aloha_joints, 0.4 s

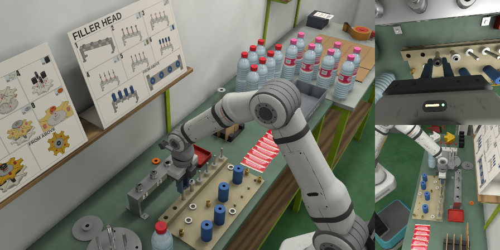R joints 52 30 107 0 43 0, 375 -404 100, 0 0 -100, -79 -61 0, 24. Torso joints 523. Base. Camera 589 449 1084, -21 -75 -63, -96 27 -1
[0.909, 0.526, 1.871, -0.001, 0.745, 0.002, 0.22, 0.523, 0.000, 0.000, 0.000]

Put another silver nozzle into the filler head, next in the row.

[0.940, 0.502, 1.688, -0.001, 0.952, -0.029, 0.00, 0.523, 0.000, 0.000, 0.000]
